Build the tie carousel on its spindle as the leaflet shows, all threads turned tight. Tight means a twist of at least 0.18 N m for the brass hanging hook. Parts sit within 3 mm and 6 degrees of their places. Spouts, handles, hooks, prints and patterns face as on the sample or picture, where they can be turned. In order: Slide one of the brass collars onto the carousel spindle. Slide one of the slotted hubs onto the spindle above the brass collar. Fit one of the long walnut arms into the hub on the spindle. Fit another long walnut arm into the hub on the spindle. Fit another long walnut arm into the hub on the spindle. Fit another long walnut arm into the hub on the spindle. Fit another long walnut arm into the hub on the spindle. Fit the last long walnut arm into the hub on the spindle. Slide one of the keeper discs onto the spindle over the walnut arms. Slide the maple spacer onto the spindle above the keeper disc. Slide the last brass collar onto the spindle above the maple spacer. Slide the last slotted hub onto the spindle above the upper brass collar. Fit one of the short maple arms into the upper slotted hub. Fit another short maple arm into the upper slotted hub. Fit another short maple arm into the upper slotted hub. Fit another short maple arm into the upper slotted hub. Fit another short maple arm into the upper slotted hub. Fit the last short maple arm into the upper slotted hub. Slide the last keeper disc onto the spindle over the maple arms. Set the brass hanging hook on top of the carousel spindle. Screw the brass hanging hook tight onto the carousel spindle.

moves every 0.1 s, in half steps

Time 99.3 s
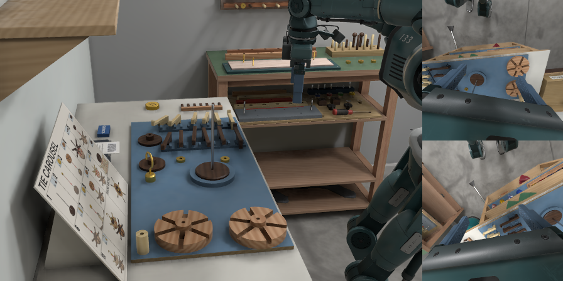C526 R566632630500600499481499402110e600587697 L554613542500600500481500402110e608553491

hold
B502502503
B507506509
B514513519
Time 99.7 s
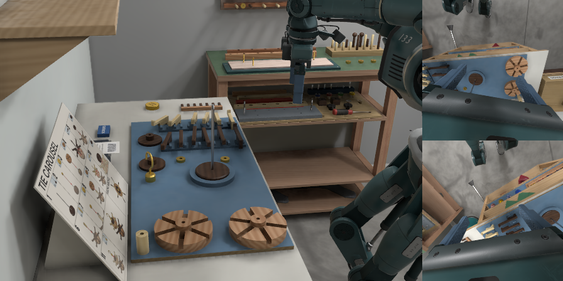C526 R565632628500600499482499402110e598587695 L553612540500600500482500402110e608553490

B521520528
B527525536
B532530543
B535534548
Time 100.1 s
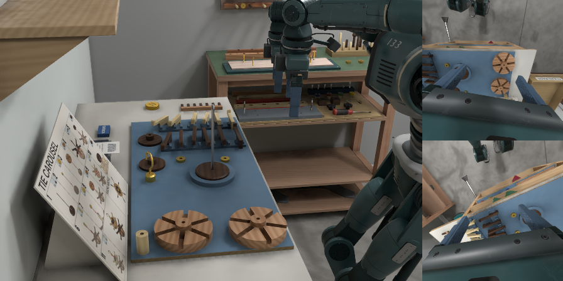C526 R547632606500600499494499400110e576587680 L546613518500600500493500400110e606553477

B537536551
B538538553
B538537553
B536536551
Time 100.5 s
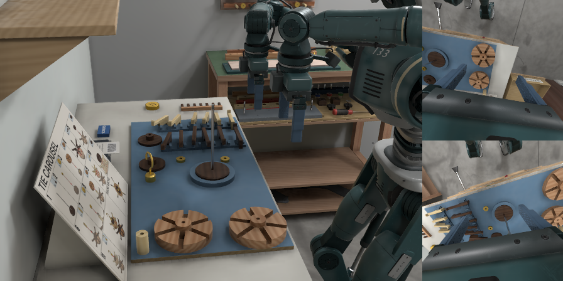C526 R528632575500600499510499400110e545587652 L541613487500600500509500400110e607553456

B534533547
B529528541
B525524534
B519518526
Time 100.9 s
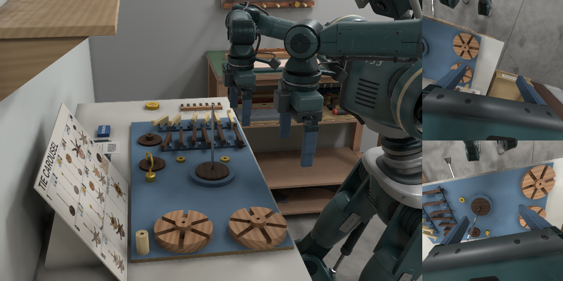C526 R518632549500600500521500402110e524587627 L540613464500600500521500402110e610553440

B513512517
B505504508
hold
hold
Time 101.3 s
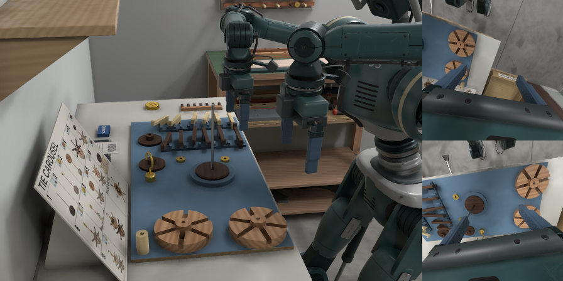C526 R516632545500600500523500403110e519587620 L541613460500600500523500403110e611553436

hold
hold
hold
hold
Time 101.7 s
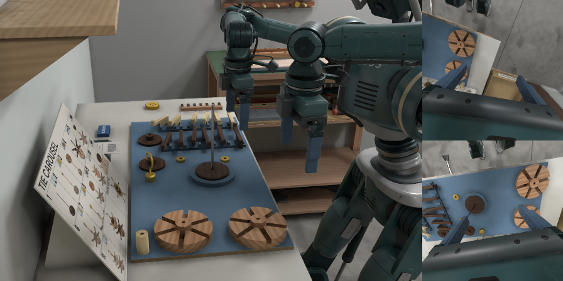C526 R516632545500600499523499403110e520587620 L541613460500600500523500403110e611553436

hold
L500500496500498500500
L503498488501494502500
L507496477501490502500
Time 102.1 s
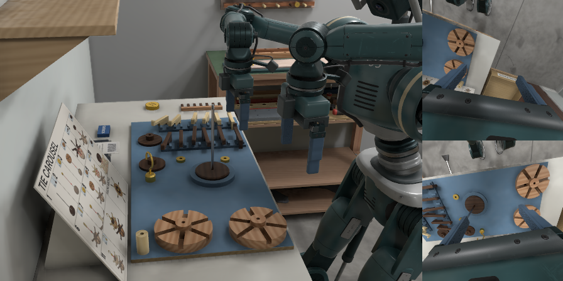C526 R516632545500600499523499403110e520587620 L541612458499600500526500403110e612553435

L512494464502484504500
L516492451502478504500
L521494443502472504500
L527498433504468505500
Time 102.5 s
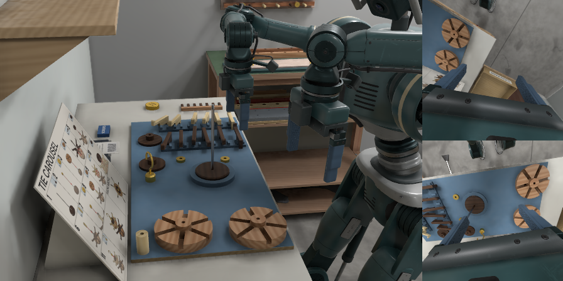C526 R516632545500600499523499403110e520587620 L545611447496600502542503409110e619557432

L532504429507464506500
L537512427508460503500
L541522429512458501500
L542532436515458500500e548568474
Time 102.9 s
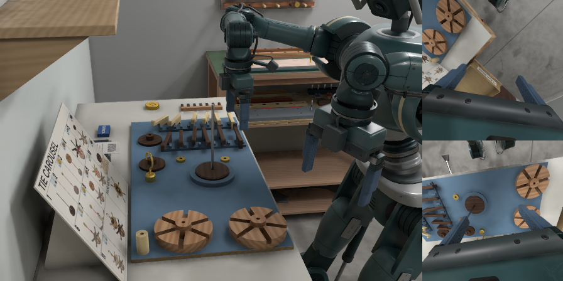C526 R516632545500600499523499403110e520587620 L553615433492599508566511426110e630568426

L538544444517460499500
L533556455518462496500
L522568471522464495500e512598477
L510574487523468492500e498602481
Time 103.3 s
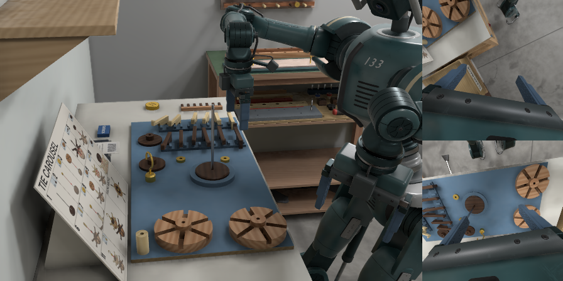C526 R516632545500600499523499403110e520587620 L559628425491597521584519449110e637587420

L495576504521474488500e481604487
L482578523520480485500e462602488
L467576539519484483500e444600496
L447566554515488485500e425592503
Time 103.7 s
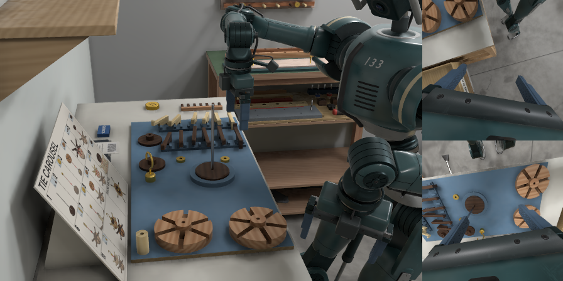C526 R516632545500600499523499403110e520587620 L553643431497594534592516464110e629609418

L430558564513488485500e410576509
L416546568508486488500e403562517
L403538573503486488500e392546524
L401526577499486487500e390526529
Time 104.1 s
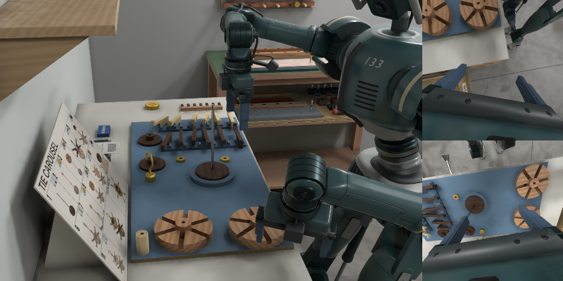C526 R516632545500600499523499403110e520587620 L537652444503592539596509472110e608623422

L402514581493486490500e392508533
L406504583488488492500e394496538
L415494579484490494500e402484541
L422486576481490497500e410476544
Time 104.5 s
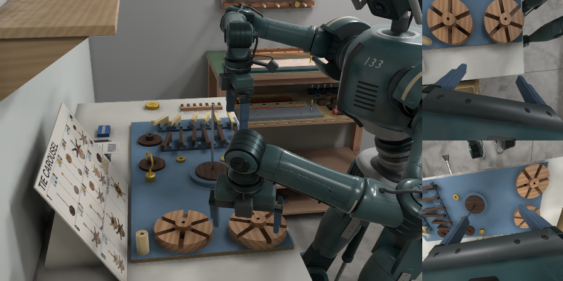C526 R516632545500600499523499403110e520587620 L515653463507595529598499481110e585622430

L430482568478490501500e419470545
L438478562477490502500e430466544
L449478553477492503500e439460540
L457476545480494504500e451462537
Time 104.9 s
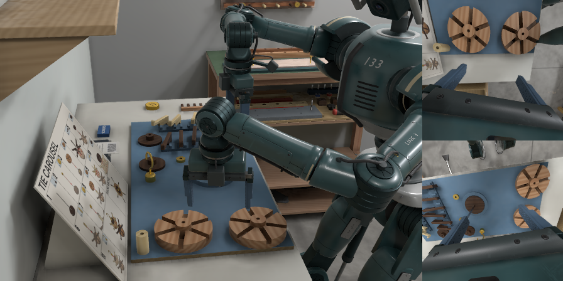C526 R516632545500600499523499403110e520587620 L503648475504599513599497488110e569615439

L463476536480494504500e459466536
L471480528483494505500e467470530
L479484522487494506500e478476520
L484488514491496504500
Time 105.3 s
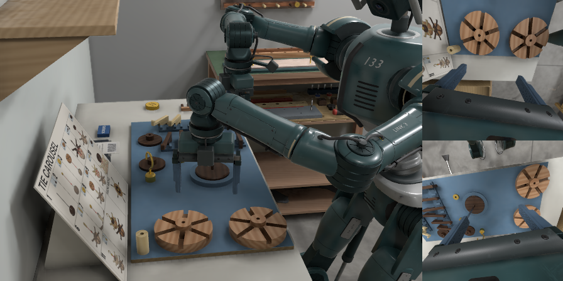C526 R516632545500600499523499403110e520587620 L497644481500600501600500493110e562609445

L491492509
hold
hold
R499502503500502500460 L501502502500498500460
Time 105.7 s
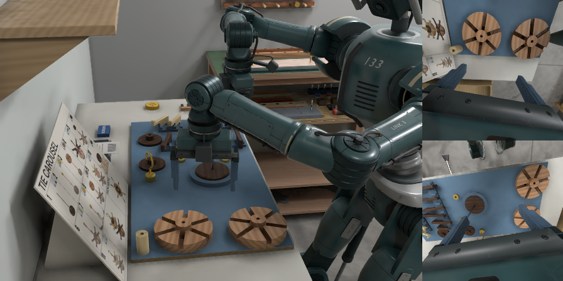C526 R516632545500600499523499403110e520587620 L496643482500600500600500493109e561608447

R499508518500510500460 L506506519503492501460e503496497
R498516536500520500460 L512510543508486503460e504492494
R496524554500530500460 L518512566513478505460
R495530563501536502460 L522516584516470506460
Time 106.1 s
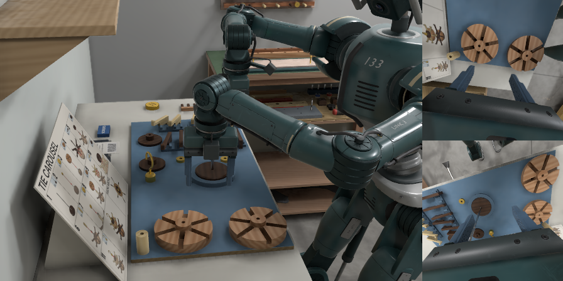C526 R515636554500600499506499400079e521588627 L499646492497600506600503506073e561607446

R494530566501538502460 L523520592518466505460
R495530563500538500460 L524520590518468505466
R495530563500538500460 L524520588518468507500
R496530565501538502466 L523518591518468507500
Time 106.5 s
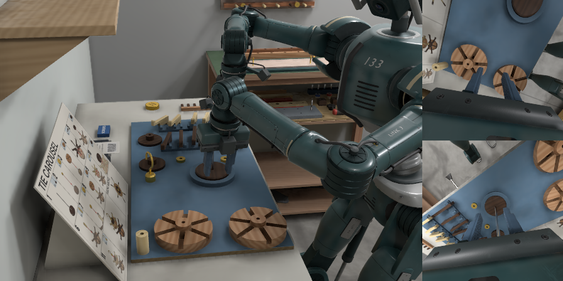C526 R514642567499600500478499402043e525592640 L504650511488598517595506531037e561613448

R494530566501536502500 L523518591518468505500
R494530566501538502500 L523518591518466505500
R494530566501538502500 L522520589516466506500
R496530565500538500500 L522522589517466508500
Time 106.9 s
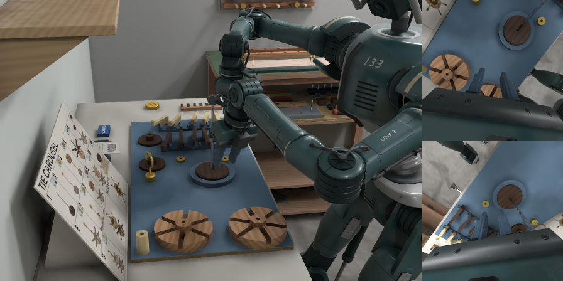C526 R513649582497600500452499412022e532596653 L508654531478594525585505553034e559619453

R494530566500538500500e541506548 L517522589517468508500
R495530563503536501500e540506546 L515522588517468508500
R495530563503536501500 L512522587515468509500
R496530565502538499500 L510524587514466511500
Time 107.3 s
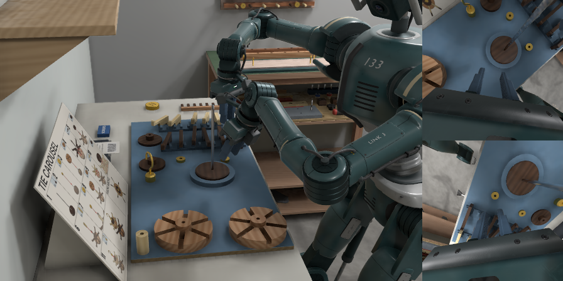C526 R512654594498600502432500426022e541598663 L511659547467590529571504570034e555626462

R494530566500538500500 L508526588514466511500
R494532566501538502500 L504528588512466512500
R495530563503536501500 L499528581510468513500
R496530565503538501500 L497530582510468513500
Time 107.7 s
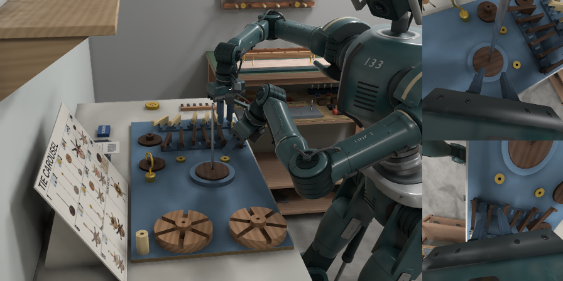C526 R511662609498600503413500451022e550601670 L512665568450583526550503587034e552633478

R494530566501538502500 L495532583509466516500
R494532566500538500500 L493532584509466516500e495502596
R496532565502536499500 L494532581506468515500e488472595
R496534561503534501500 L493534573506470513500e489464594
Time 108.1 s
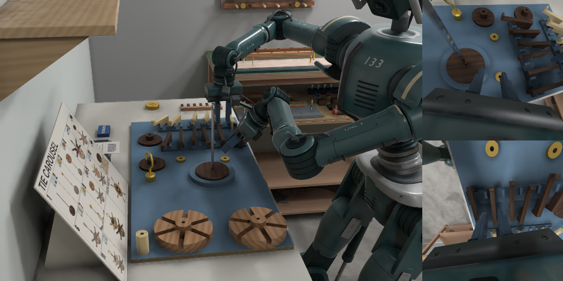C526 R509668622499600504403500474022e559602676 L510671584437576518529502596034e550634498

R497538543501526502500 L496538550507480510500e500486568
R498540525500516500500 L497538528505488507500
R500526509 L500526509
hold
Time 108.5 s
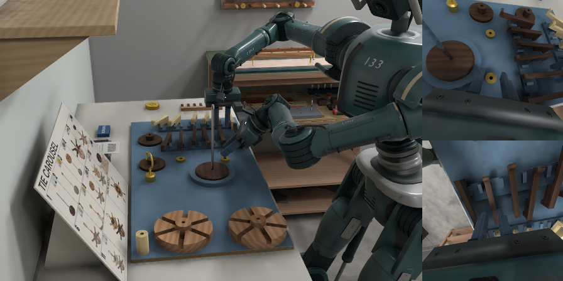C526 R509675628499600504401500487022e562604677 L510678591431572513519500598034e551633509

hold
hold
hold
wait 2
L496512502498502501500
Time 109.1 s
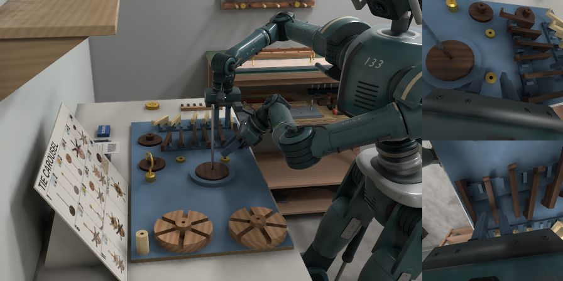C526 R509675628499600504401500487022e562604677 L510679591432572513519500598034e551633509

L495524502496502502500
L496530502
L500528500
hold
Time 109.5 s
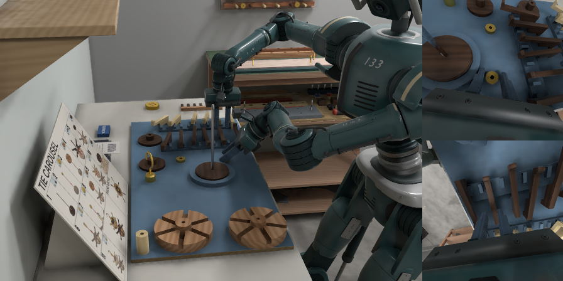C526 R509675628499600504401500487022e562604677 L509684591431571513520502598034e552635510

L502506499
hold
L500500500500500500465
hold
hold
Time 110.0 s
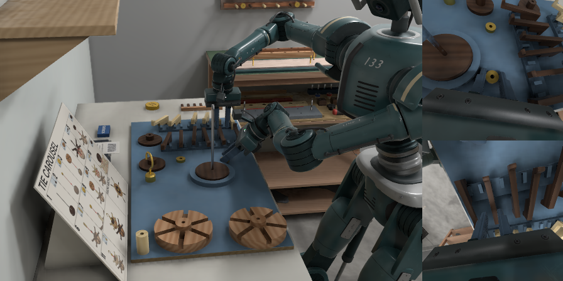C526 R509675628499600504401500487022e562604677 L509685591431571513520502598027e553635510

hold
hold
hold
L500482500
L499460498
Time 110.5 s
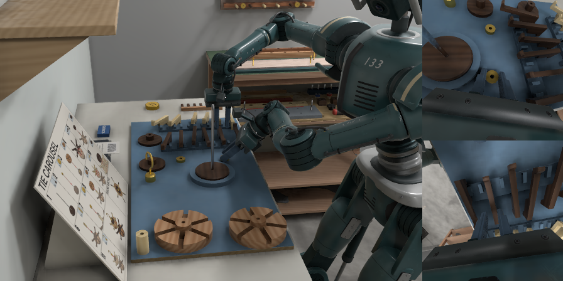C526 R509675628499600504401500487022e562604677 L509682591431571513520502598026e552635510

L498434496500498500500
L495416493500496500500e478446494
L494406485500492500500e473430494
L489406476500488500500
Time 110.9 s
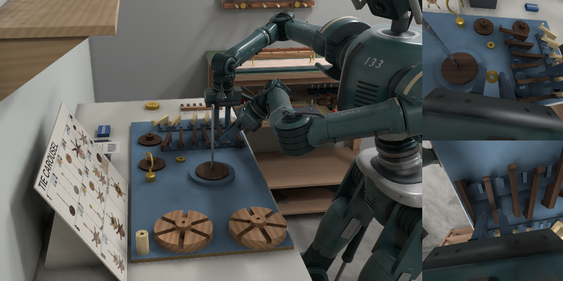C526 R509675628499600504401500487022e562604677 L508664589431571510516502599026e548625508

L489406470500486500500
L489406470500484500500e485434496
L490406472498484501500e486418498
L489406474498486501500e489412496
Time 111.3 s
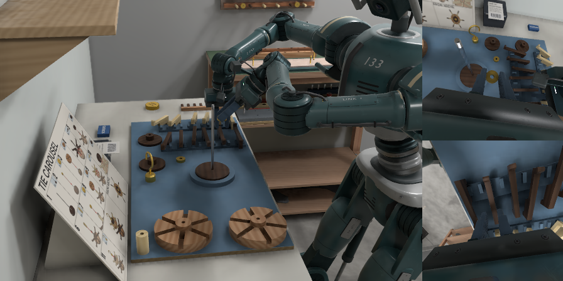C526 R509675628499600504401500487022e562604677 L506646583430571503506502600026e545611506

L489410474500486500500e494428496
L490412472500486500500e499432492
L492430477500488500500e501440493
L494450485500492500500e503454497
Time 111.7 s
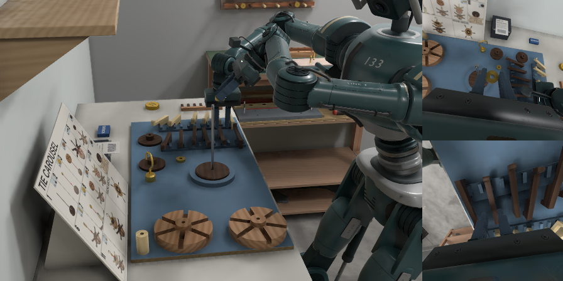C526 R509675628499600504401500487022e562603677 L504628577430571495495502600026e544596505

L497474493500496500500
L498492496500498500500
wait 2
L501500502
hold
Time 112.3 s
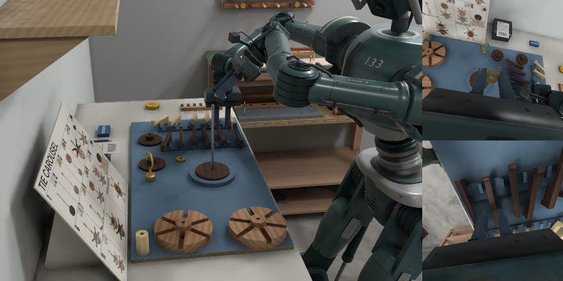C526 R509675628499600504401500487022e562604677 L504625577430571494494502600026e544593504

hold
hold
L494502487501500497500
L487504475500500496500
L481504462500500491500
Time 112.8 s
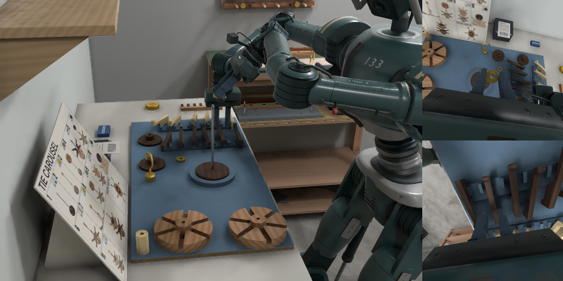C526 R509675628499600504401500487022e562604677 L503626574431572495494502600026e544594502

L480506459500500489500
L485510472
L491512484500500496500
L498508495
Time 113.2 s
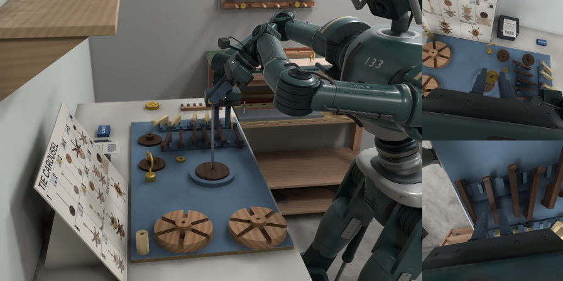C526 R509675628499600504401500487022e562604677 L500628568435576495494502600026e544595496

hold
hold
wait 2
L500502500
L500506500
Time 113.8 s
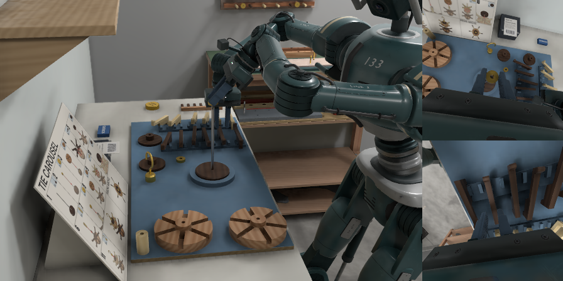C526 R509675628499600504401500487022e562604677 L500628568436576495494502600026e544595496

L500510500
L500512500
L498512501
L498512501
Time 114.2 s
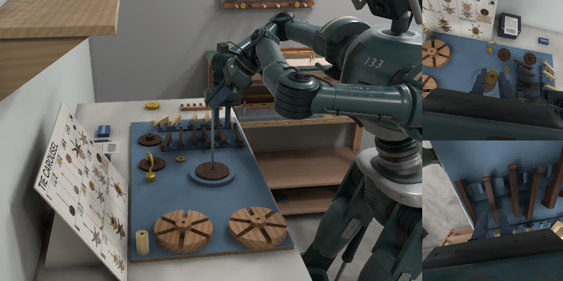C526 R509675628499600504401500487022e562604677 L499631568436576495494502600026e544596496

L500510500
L500510500
L500510500
L500510500499500503500
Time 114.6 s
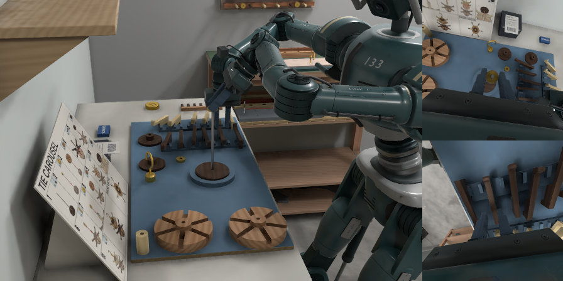C526 R509675628499600504401500487022e562604677 L499633568436576495494502600026e544598496

L500510500501500506500
L502508499501500506500
hold
L500500500
hold
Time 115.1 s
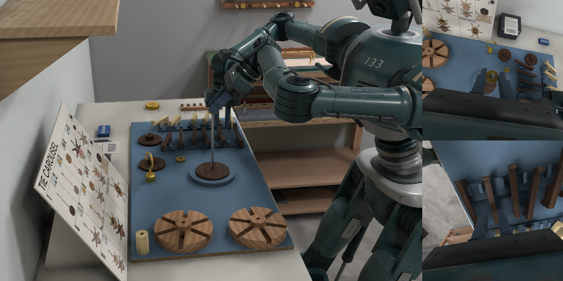C526 R509675628499600504401500487022e562604677 L499634568433574495494502600026e543598496

hold
L502510499500500504500
L502524499500500509500
L502542499499500507500
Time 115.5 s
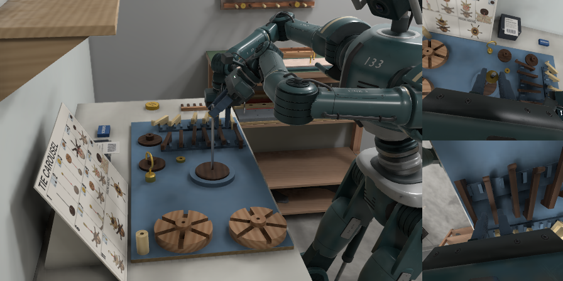C526 R509675628499600504401500487022e562604677 L500638568430571495494502600026e543600495

L503556501
L503572501
L503582501
L501586502500500500500
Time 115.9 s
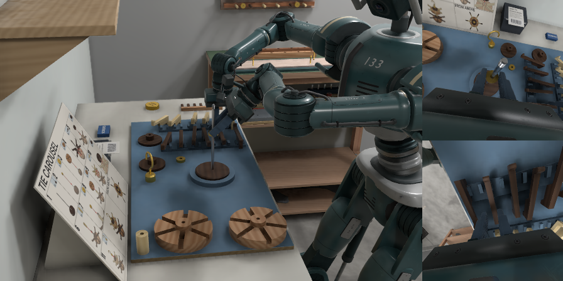C526 R509675628499600504401500487022e562604677 L500653568430571494494502600026e544607496

L500584500
L503586501
L503584501
L503576501
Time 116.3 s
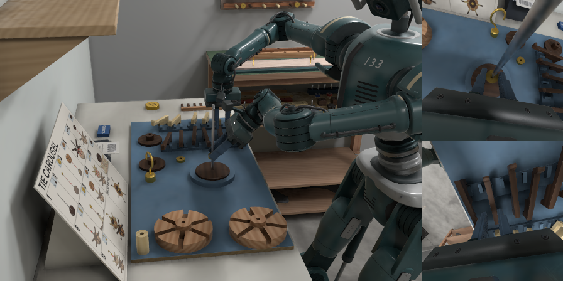C526 R509675628499600504401500487022e562604677 L500671568430571494494502600026e545616497

L503562501
L503544501
L503526501500500500515
L503512501
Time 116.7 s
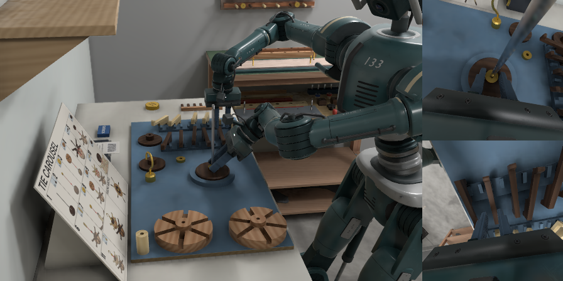C526 R509675628499600504401500487022e562604677 L500679568429570495494502600034e546622499

hold
hold
hold
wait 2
L499506494e509530490
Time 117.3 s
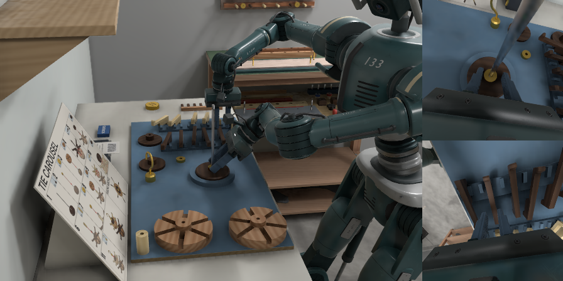C526 R509675628499600504401500487022e562604677 L500679569428570495495502600041e546622499

Le516552486
Le519556489
L501502493499498498517e518548492
L510484493e510524493
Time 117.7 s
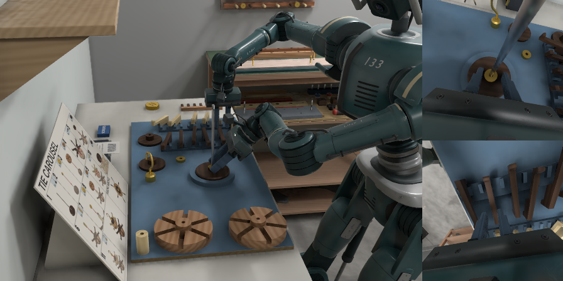C526 R509675628499600504401500487022e562604677 L500679568429570494494502600042e550632497

L520466491501502497500
L524458481501514497500
L524466465499526498500
L521478454500534500500
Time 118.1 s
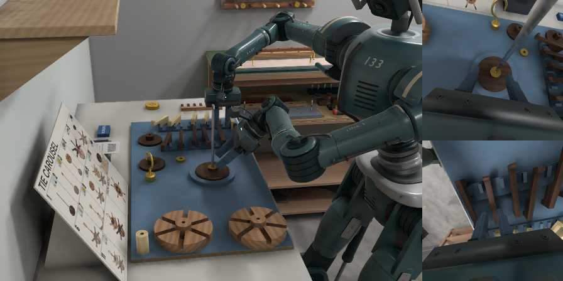C526 R509675628499600504401500487022e562604677 L505672564430571501504502600058e549631488

L517490449500536500500
L516496447500538500500
L517496449500538500500
L519496448500538500500
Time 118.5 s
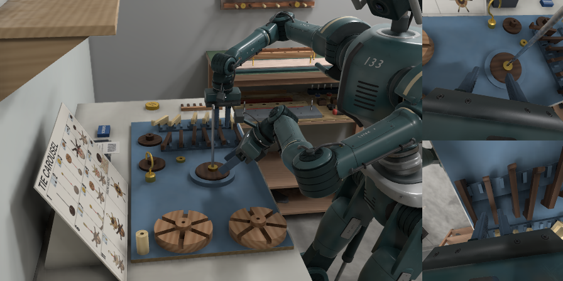C526 R509675628499600504401500487022e562604677 L509671553433571521532502595058e553627467

L519496448500538500500e534466413
L519496448500538500500
L519496448498538501500
L519498448497538499500
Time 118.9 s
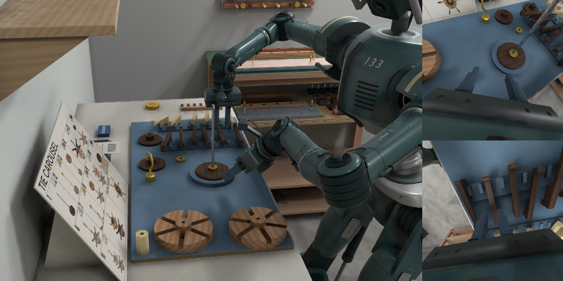C526 R509675628499600504401500487022e562604677 L513670542441572538557503582058e562619448

L520498447499540498500
L520496445500540500500e546440440
L520496445500540500500
L520496447500538500500
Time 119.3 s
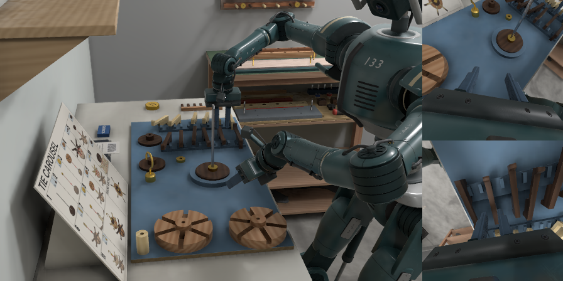C526 R509675628499600504401500487022e562604677 L518670530456573552578503562058e571607436

L521496449500538500500
L518496451500534500500
L512496453498530501500e533482476
L516498451497532499500e544532472
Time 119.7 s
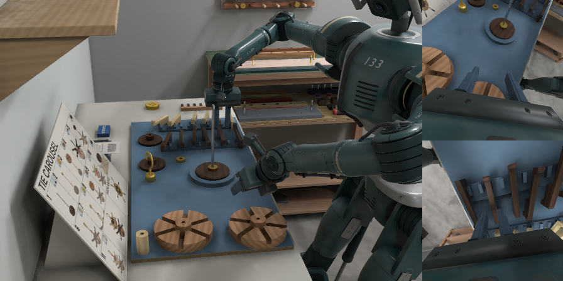C526 R509675628499600504401500487022e562603677 L521669520469573561591503542058e578597431

R500500500 L522500446499536498500e548542470
L524500446500540500500
L523498444498540501500
L520510452500534500500
